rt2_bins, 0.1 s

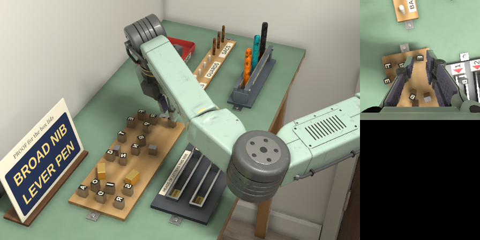R 658 -205 869, -22 -26 -94, -77 64 0, 25. Base. Camera 753 871 1685, -9 -78 -62, -99 10 1

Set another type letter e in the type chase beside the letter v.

0 128 127 127 141 117 128 202 128 128 128
